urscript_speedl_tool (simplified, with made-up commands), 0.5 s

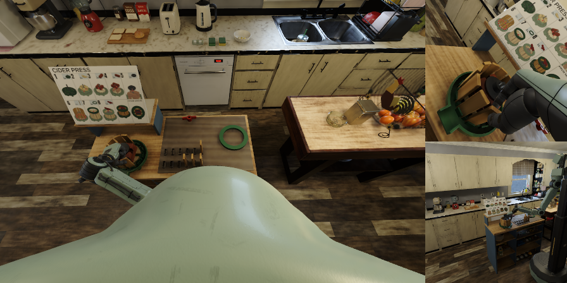R -476 780 337, 13 98 12, -40 -6 92, 1, tips 19 41 149, 22 70 150, 8 54 76, -14 52 67. Base. Camera 1743, 0 87 50, 100 0 0

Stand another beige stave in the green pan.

speedl(in_tool([-0.139, 0.025, -0.054, -0.07, -0.04, -0.33]), a=5)
rq_move(234)
set_thumb([0.002, -0.011, 0.000])
set_index([-0.002, 0.013, 0.000])
set_middle([0.000, -0.001, 0.014])
set_ring([0.000, -0.008, 0.022])
set_base([0.000, 0.000, 0.000])
